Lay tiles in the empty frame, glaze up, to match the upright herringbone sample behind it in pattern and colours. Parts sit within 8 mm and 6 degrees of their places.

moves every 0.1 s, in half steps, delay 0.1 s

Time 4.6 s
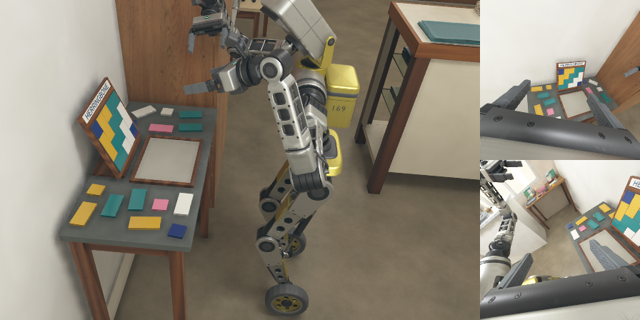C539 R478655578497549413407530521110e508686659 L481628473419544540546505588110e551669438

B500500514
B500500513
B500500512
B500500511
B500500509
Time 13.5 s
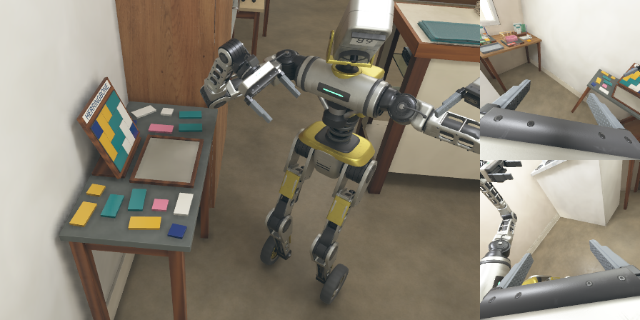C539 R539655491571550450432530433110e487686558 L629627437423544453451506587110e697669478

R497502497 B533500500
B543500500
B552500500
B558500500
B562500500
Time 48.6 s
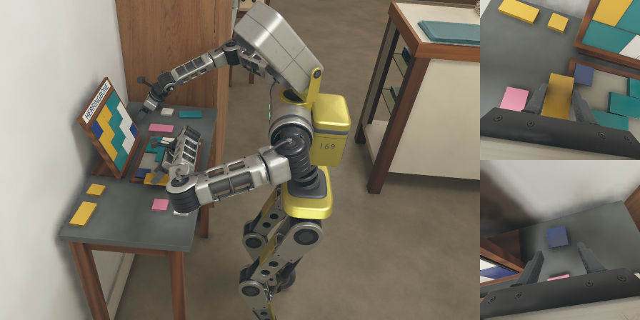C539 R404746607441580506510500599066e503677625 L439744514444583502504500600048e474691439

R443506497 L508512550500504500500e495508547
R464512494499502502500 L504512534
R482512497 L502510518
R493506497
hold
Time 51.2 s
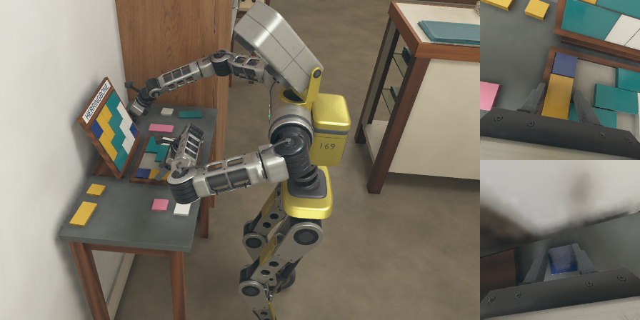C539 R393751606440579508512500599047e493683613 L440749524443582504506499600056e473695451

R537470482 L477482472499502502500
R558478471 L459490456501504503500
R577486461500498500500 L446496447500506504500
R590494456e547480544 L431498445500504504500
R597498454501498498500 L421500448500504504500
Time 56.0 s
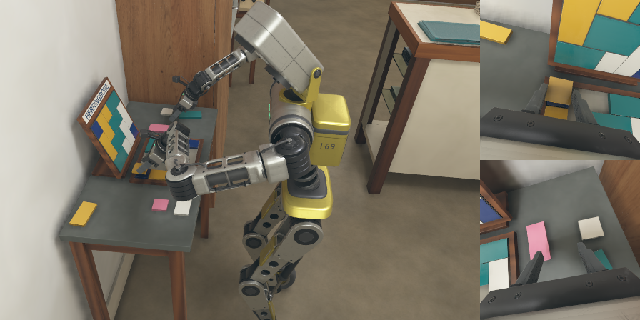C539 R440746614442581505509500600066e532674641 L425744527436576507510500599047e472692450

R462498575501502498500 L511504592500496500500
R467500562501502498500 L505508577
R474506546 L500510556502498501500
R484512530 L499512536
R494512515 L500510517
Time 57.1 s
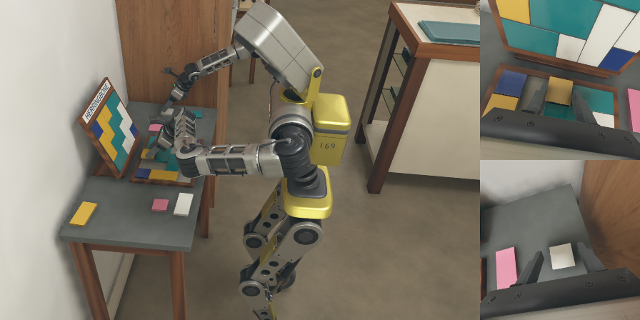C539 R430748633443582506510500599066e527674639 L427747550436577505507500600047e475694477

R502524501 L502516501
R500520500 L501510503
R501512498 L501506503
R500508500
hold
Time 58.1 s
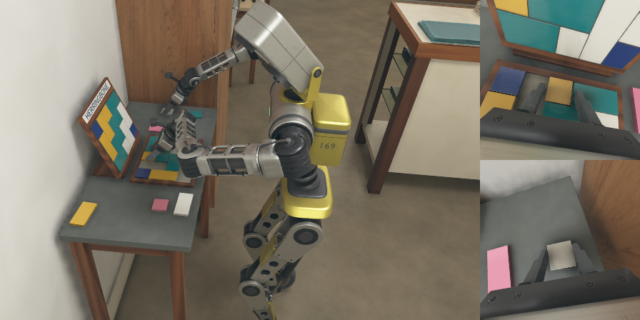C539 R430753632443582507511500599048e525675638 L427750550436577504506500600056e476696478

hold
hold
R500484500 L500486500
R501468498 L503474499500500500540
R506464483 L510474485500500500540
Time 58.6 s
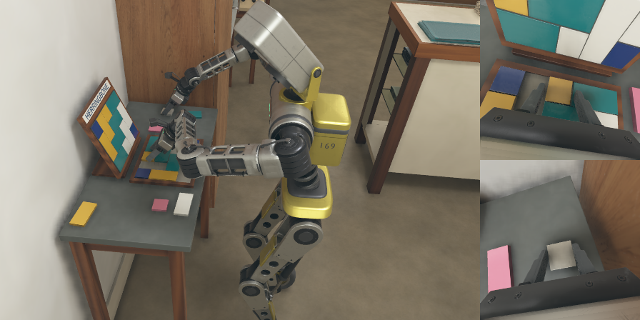C539 R430752632443582507511500599048e526675639 L427749550436577504506500600056e476695478

R514468465 L519484467498500499540
R519476445 L528492449499502497514e485492445
R526486428 L539498433500502496500
R531494415500498500500 L547502422500500496500
R535498410e494496500 L551502417500500496500
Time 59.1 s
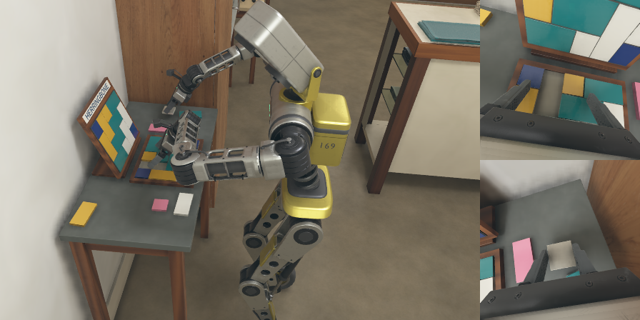C539 R435745621443582507511500599048e529673640 L434745540438578505507500600109e473693466

R535500409 L552502415498500493500
R534500408500498500500 L552502415
R534502406 L552502415500500496500
R534500408498498499500 L553504413500502496500
R534500408e457504483 L551504413498502495500e523494419
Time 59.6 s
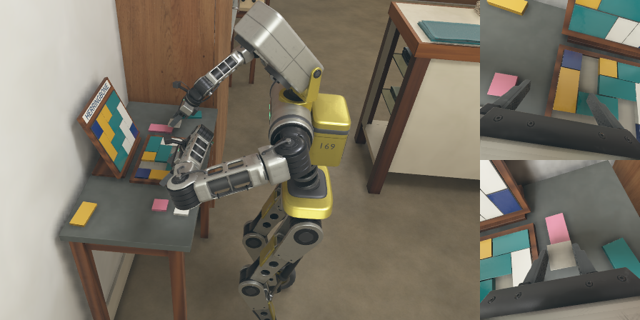C539 R444744596442582506510499600048e525674638 L448745517441581505508500600109e474694442

R535502409500498500500e447504475 L550502416498500495500e524486421
R534500408 L546500426500500494500
R535500409501498498500 L540502436500500494500
R535500409 L529508453
R533502410500498500500e430516447 L518514470499500497500
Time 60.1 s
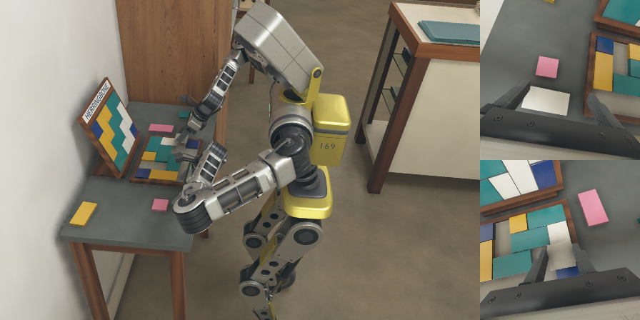C539 R454744570443582505508500600048e511677631 L462746495445583506509499600109e482692421

R529506419 L508512486
R527508431 L501506496498500499500
R519512450498498499500 L500502500
R512514468
R506510485
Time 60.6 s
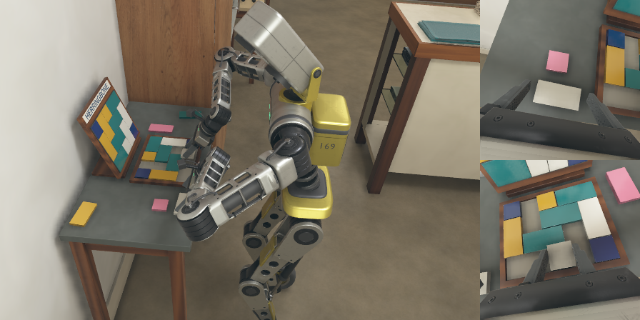C539 R462746550443582504507500600048e496683617 L464748491446584505509500600109e484693418

R501504496
R500502500
hold
hold
R500510500 L499510502
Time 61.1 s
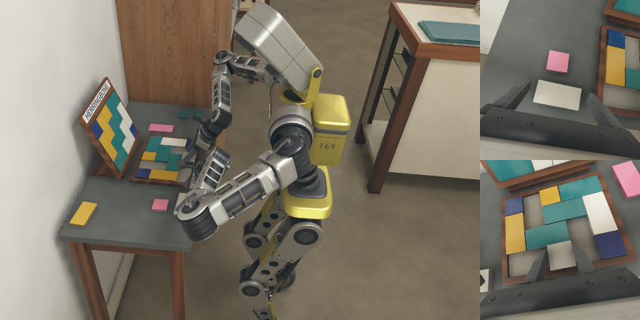C539 R463748548443582504506500600048e495684616 L464748491446584505509500600109e484693418

R498518499501500498500 L501520503
R498520499 L502524501
R499514502 L500520500
R499508502 L500512500
L500506500
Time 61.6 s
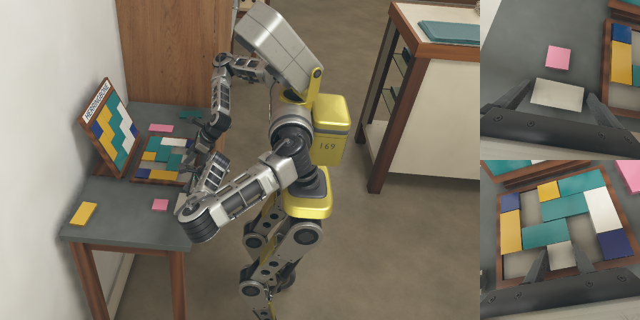C539 R462751548443582504506500600048e495686615 L464753492446584505509500600109e485695418

hold
hold
R500504500501500498510 L500500500500500500483
R500504500501500498509
hold
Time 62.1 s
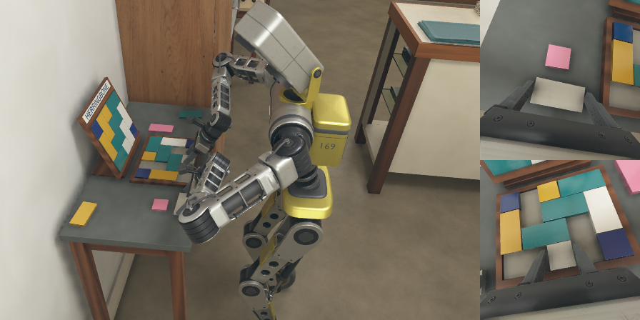C539 R462751548444582504506500600058e495686615 L464753492446584505509500600098e485696418

hold
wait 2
R500486500 L500484500
R499472502500502500540e497478503 L499468502500502500500
R498470516500510500540 L498464512500510500500
R498478533500518500540 L497468525500518500500
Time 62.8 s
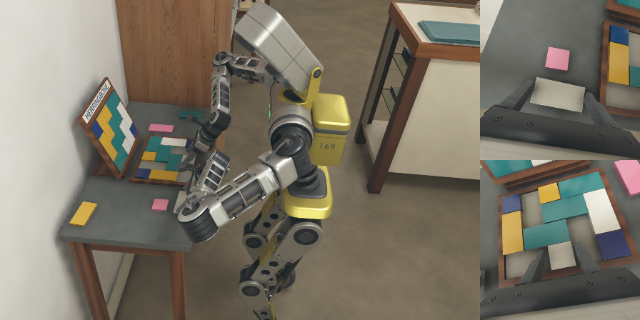C539 R462749548444583504507500600057e494684615 L464750492446584505510500600098e485694418

R496488550500528500523 L495476541502528501500
R494496564500534500500 L495486552500534500500e483482515
R495502573500536500500 L495494558500536500500e482486525
R495500580500536500500 L495498562500536500500e482490525
R496500582500536500500 L495498562501536498500e482488530
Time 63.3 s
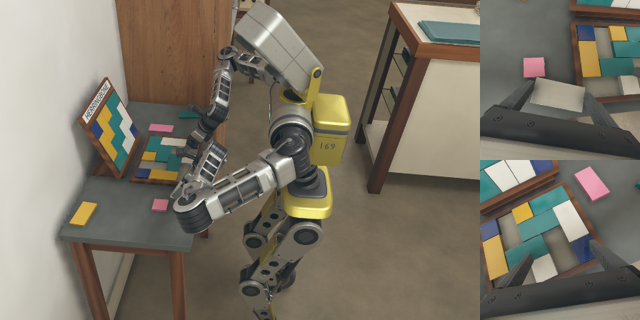C539 R461746563447583519533500594109e500682622 L463744503449584519536500593098e481690422

R494500581500536500500 L494498564500536500500
R494500581500536500500 L494500564502536501500
R497500580500536500500 L497500563502536501500
R497500580500534500500e531488520 L497498563500536500500
R497500580500534500500 L495498562500536500500
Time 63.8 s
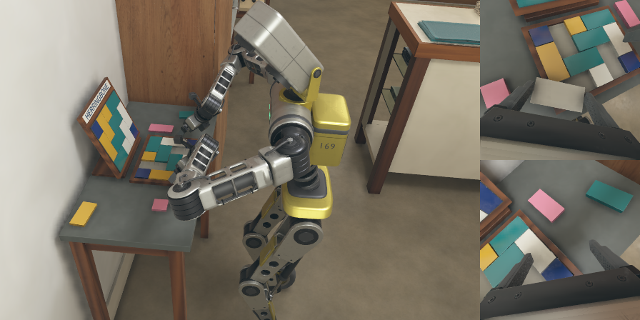C539 R460746585456583535563500578109e510681630 L461744521459584536565500576098e476688430

R495500580500536500500 L495500562500536500500e485486539
R498500578500536500500 L498500561500534500500e485482539
R498500578500536500500 L498498561500534500500
R498500578500536500500 L498498561500536500500
R498500578501536498500 L496498561502536501500
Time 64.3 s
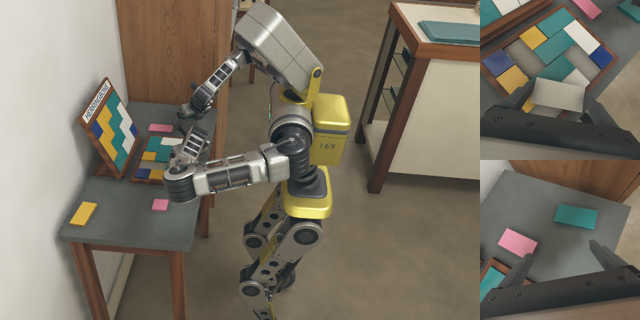C539 R459746607471583547585500552109e518678635 L460744538473584547587500550098e472684442

R498500578500536500500 L496500561503536499500
R499500568500534500500 L498500559500536500500
R499500558500534500500 L498500559500536500500
R499506542500528500500 L499502553500536500500
R501510526500520500500 L499508542500536500500
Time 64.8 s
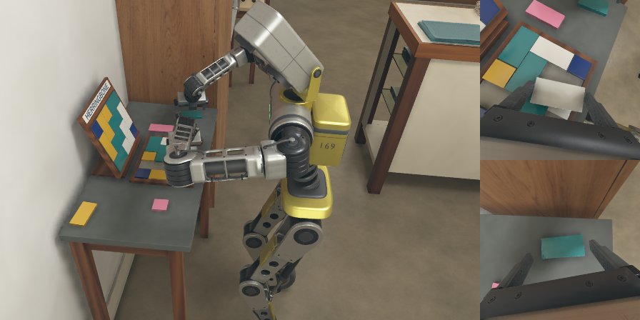C539 R458746627489583554598500520109e521678636 L459744555491584553599499517098e470683456

R499510513500510500500 L501512530502530501500
R499506502 L501512520502520501500
L501510509499510502500
L501504503499504502500
hold
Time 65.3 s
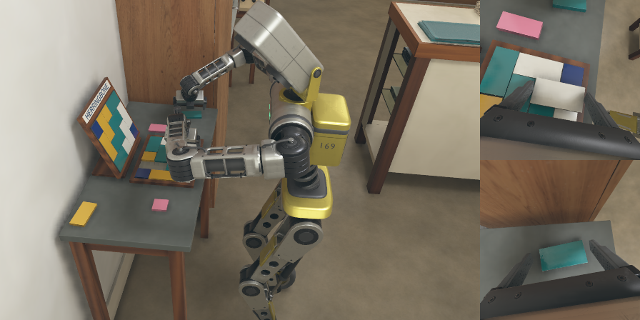C539 R458748631494584555599500511109e520679636 L459747563503584554600500494098e471687464

L498500499
hold
hold
L499502497
R500502500 L498506495
R502510501 L499508497
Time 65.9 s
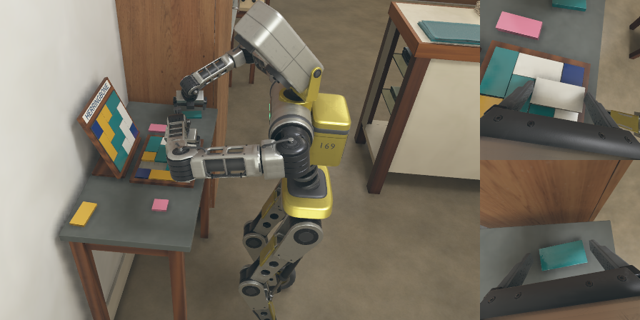C539 R458748631494583555599500511109e520679636 L459748563503584554600500494098e471687464

R502520501 L500510500
R500522500e494498498 L500510500
R498520499 L498508499
R500512500
hold
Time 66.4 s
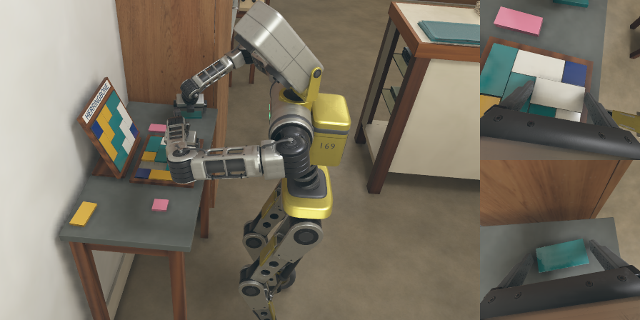C539 R458752631494583555599500511109e519680635 L459750562503584554600500494098e471688464

R500502500
R500500500500500500483 L500500500500500500510
L500500500500500500508
hold
hold
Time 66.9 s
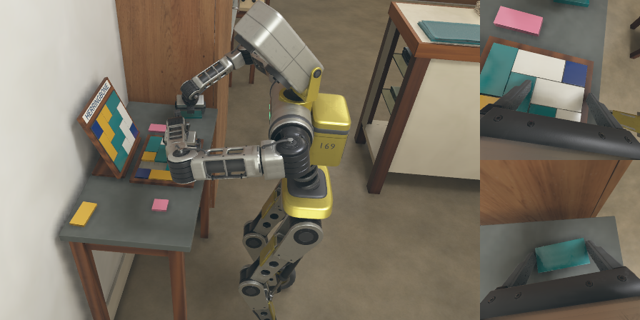C539 R458753631494583555599500511098e519680635 L459750563503584554600500494106e471688464

hold
hold
R500484500 L500486500
R499468497500498500500 L497474497500500500503
R500464483500490500500 L487476484502490501500
R501468464500482500500 L473486470502480501500
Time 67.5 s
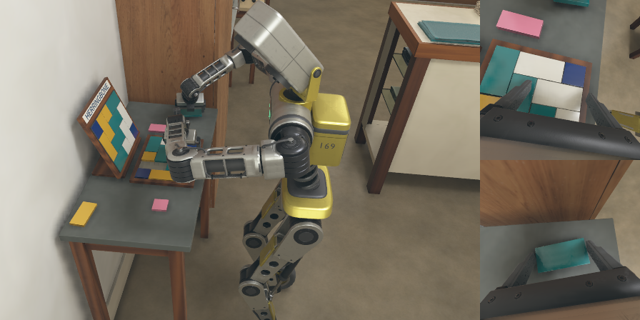C539 R458750630493584555599500512098e519679636 L458747562503584554600500494109e471687463

R499476442500474500500 L454494452502472501500e496480455
R499486425500466500500 L441498436504466501500
R500494412502464501500 L432500426503462503500
R503498405500464500500 L430500421501462503500
R501500402500464500500 L429500419502462501500
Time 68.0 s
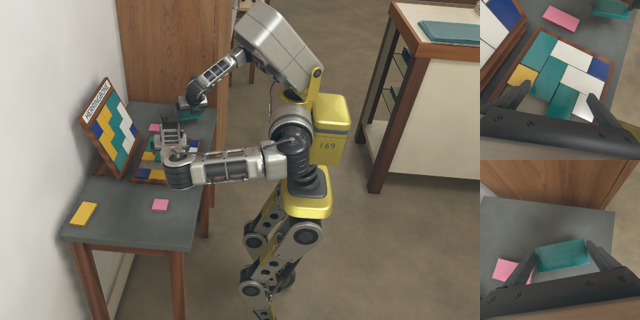C539 R458744614479583551593500538098e518678635 L445745548487583555598501522109e470683450

R501500404500466500500e458504475 L427500418504462501500
R501500402500466500500e453500471 L427500418503462503500
R501500402500464500500 L427500416501462503500
R503500403498464499500 L427500416501462503500
R503500403498464499500 L427500416503462503500
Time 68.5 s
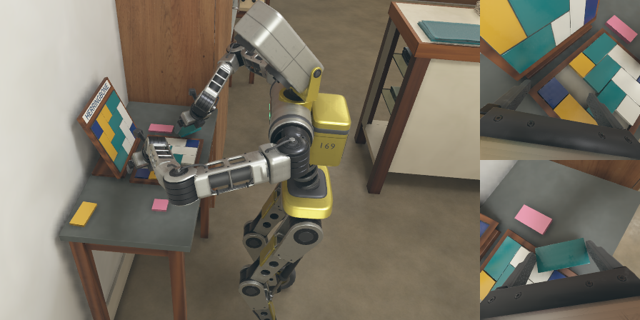C539 R459744586463583542575500566098e506680628 L425745525466581548583502555109e473682435

R501500402500464500500 L427500416504462501500
R502500400500464500500 L427500416502462501500e509496478
R503500403500464500500e453504445 L427500416501462503500e506494483
R503500403500464500500e455502444 L428498414503462503500
R504498401500464500500e458504441 L430498415503462503500
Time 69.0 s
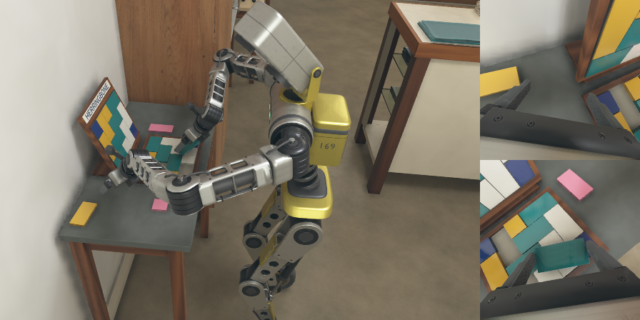C539 R460744559451583527548500588098e493683615 L405745501449579534558502581109e476682428

R506500402500464500500e463506441 L430500415501462503500
R504504412498464499500e472504451 L437500424501462503500
R503508426498466499500e481506460 L447502437503464503500
R502510445500472500500e487504473 L462506453501470503500
R503514465500480500500e492502482 L476512469500478500500
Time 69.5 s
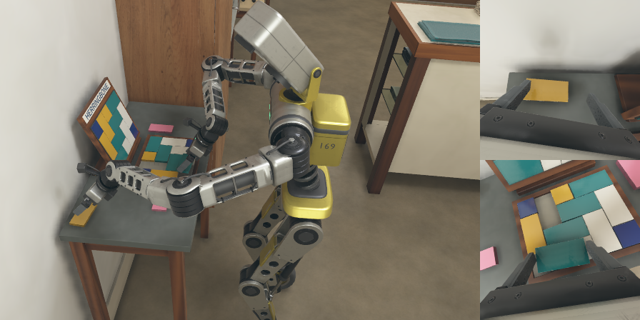C539 R461745534445583509516500599098e485684600 L388745480438577516526500597109e476683428

R502510484500490500500e497504490 L489510485500488500500
R500504496 L497506497
hold
hold
R500500500
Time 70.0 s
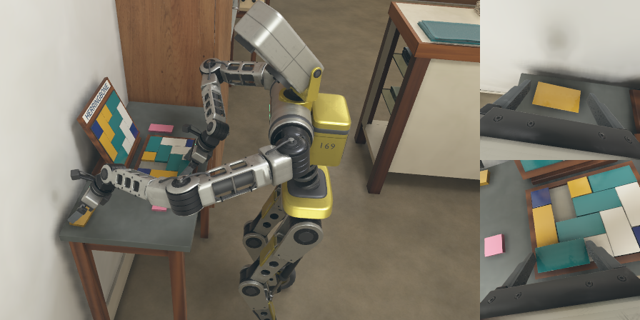C539 R461747529445583504506500600098e483685597 L384747475437577510515500599109e475684430

R500500500
R500502500 L500502500
R500506500 L502510501
R500512500 L502520501499500502500
R500512500 L502522501
R499510502498498499500 L502520501
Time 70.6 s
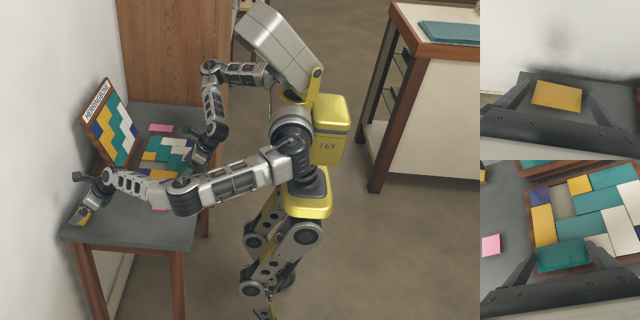C539 R461749529445583504507500600098e484686597 L385750476436577510515500599109e476686431

L500512500
R500502500 L501506498
L501502498
R500500500
R499500502500502500510 L500500500500502500483
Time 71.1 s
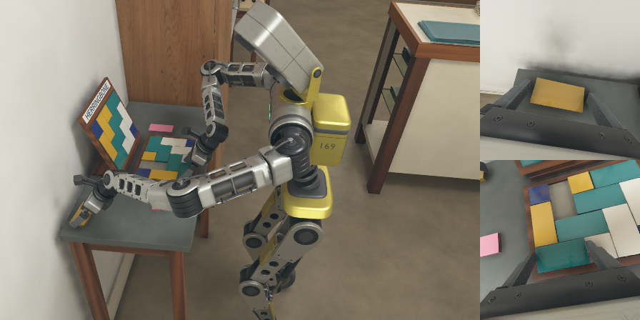C539 R461750529445584503506500600098e484687597 L385753476436576510515500599109e476687431

R499500502500502500508
hold
hold
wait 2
R500486500 L498484499
R499472502500498500504 L502468501
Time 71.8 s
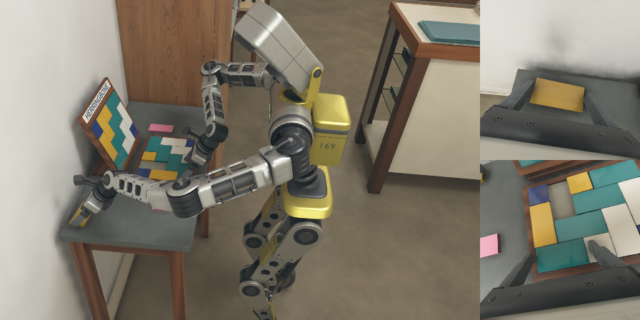C539 R461750530445584503506500600106e484687597 L385753476436576510516500599098e476687431

R499474515500496500500 L514462503500508500500
R500482534500492500500 L529468507500520500500
R497480557500488500500 L544476513500530500500
R495474573500486500500e549462583 L557486524500536500500
R495470584500486500500e565458592 L561492536502538501500
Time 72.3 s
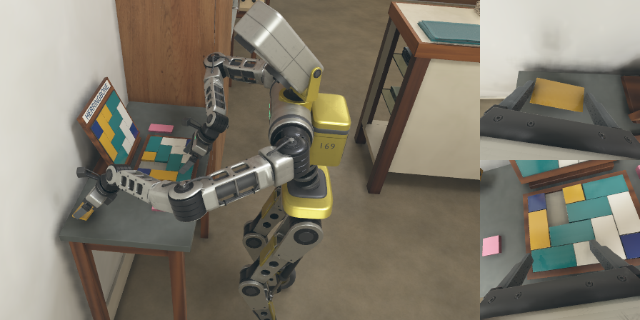C539 R461744537445584500500500600110e488682607 L391745477438577518529501596098e479683423

R495468590500486500500e582458594 L562498545500538500500
R494468594500486500500 L560500555501538498500
R494468594500486500500 L555500562501538498500
R495470595501486498500 L550500564500538500500
R495468595500486500500 L547500567500538500500e490496515
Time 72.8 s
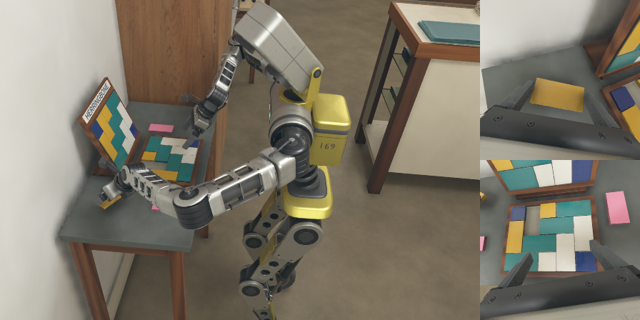C539 R459735562445583492487501599110e512672632 L407744490449576539561500579098e482682417

R494468594500486500500 L544500570500538500500e488496519
R494468592500484500500 L541498572500538500500e486500525
R495472584502484501500 L539500571500538500500
R497476569502486501500 L537500570500538500500
R498484551501488498500 L535500569501538498500
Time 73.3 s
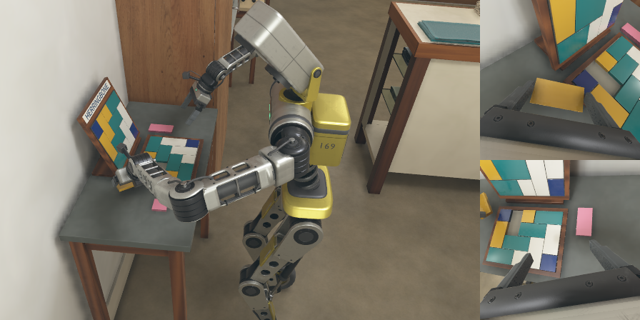C539 R458727586447583484473501596110e540670642 L419744510466576555586501552098e478682423

R496488533501492498500 L535500571503538499500
R498494516502496501500 L532500572502538501500
L531500570499538502500
L529502563499538502500
L525508552500536500500
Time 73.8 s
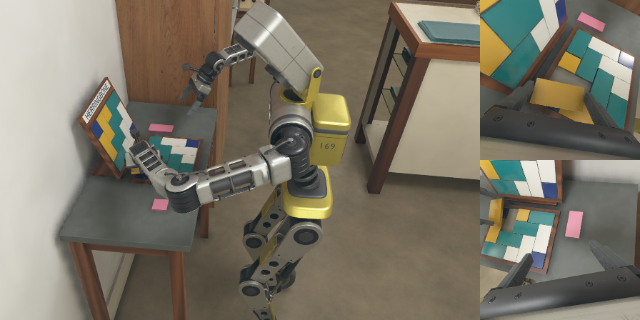C539 R457724595448584481467500594110e546671643 L428744530488576564598500518098e474687436

L517512539500530500500
L511512526500522500500
L506510511
hold
L500502500500500500500
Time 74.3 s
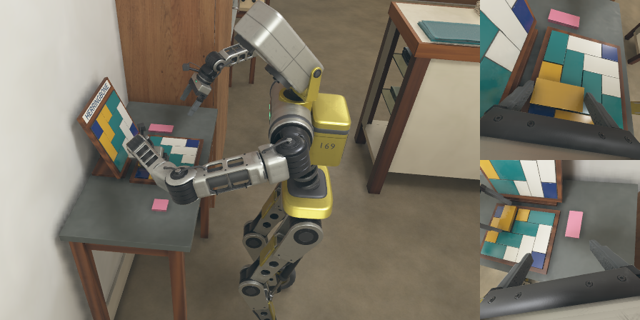C539 R457724595448584482467500594110e546671643 L432747539504576564600500494098e473691447

hold
L500500500
hold
hold
hold
L496502499500502500500
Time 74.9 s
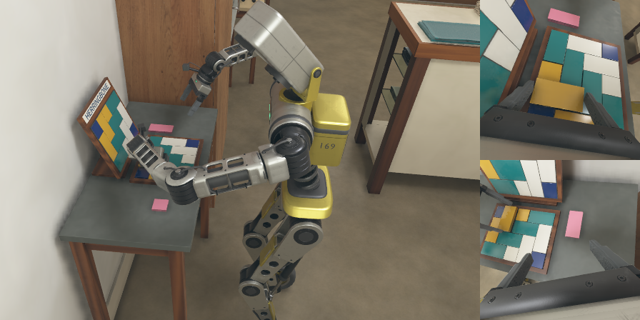C539 R457724594448584482467500594110e546671643 L433747539504576564600500494098e473691447

L497506497499502502500
L499510497
L500512500
L500510500
L500506500
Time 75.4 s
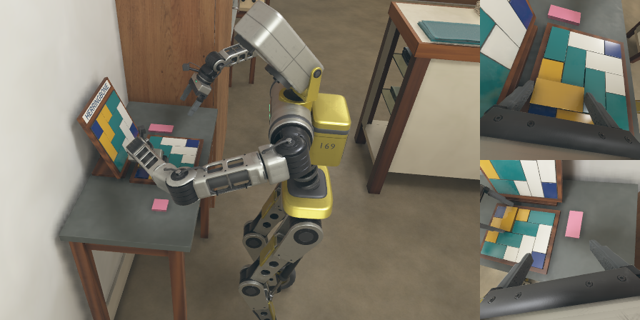C539 R457724594448584482467500594110e546671643 L432749539504577564600501493098e473693447

hold
L500502500500500500510
L500500500500500500508
L500498500
L500486500
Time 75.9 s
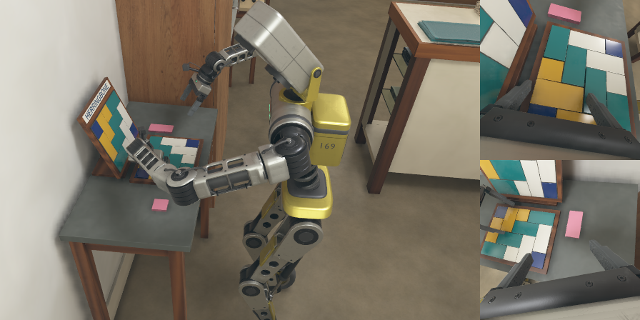C539 R457724594448584482467500594110e546671643 L432750539504577564600501493106e473693448

L501474498498498499504
L505472487498494499500
L508476473498488499500
L512472458496480499500
L517464444494476498500
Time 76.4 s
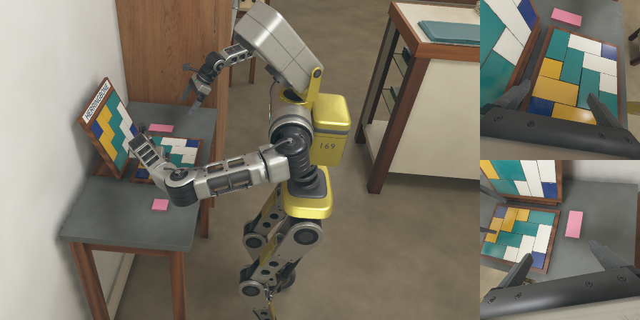C539 R457724594448584482467500594110e546671643 L433744535500578563600500500110e473689443

L521456435494476500500e512444430
L522454431492476499500e518442432
L523454430493474497500
L523454430494474498500
L520460437494474498500
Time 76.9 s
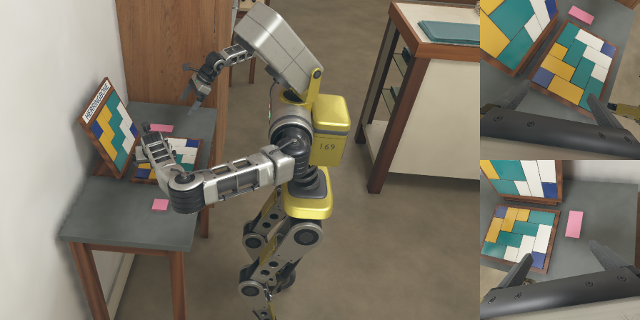C539 R457724594448584481467500594110e546672643 L439731516486581556597500524110e477675423

L518466449494476498500
L513474462494480498500
L508484475496486499500
L502494488
L500498496
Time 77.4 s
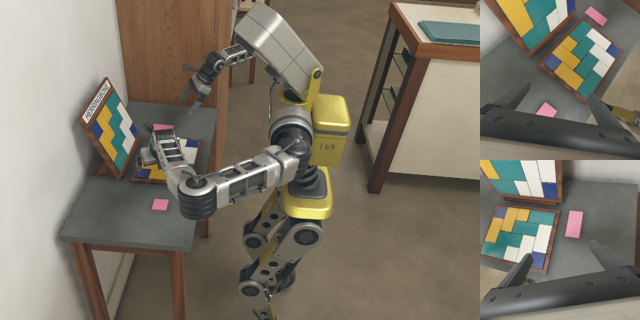C539 R457724594448584482467500594110e546672643 L443724505477584550591500542110e484668413

L500500500500500500500
hold
hold
hold
hold
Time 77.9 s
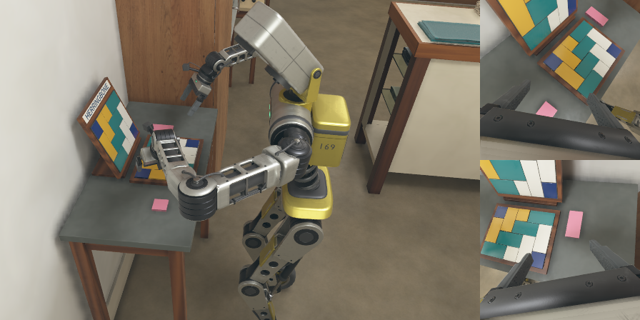C539 R457724594448584482467500594110e546672643 L443724505477584550591500542110e485668412

hold
hold
hold
hold
hold
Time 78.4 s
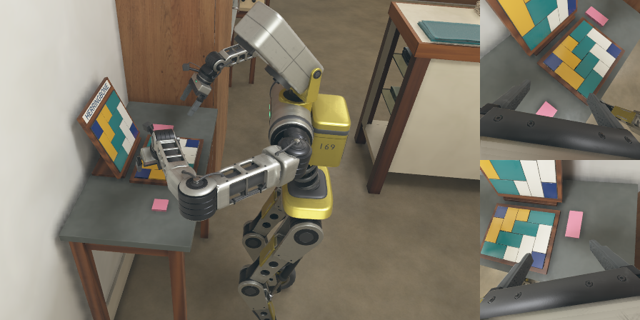C539 R457724594448584482467500594110e546672643 L443724505477584550591500542110e485668412

done
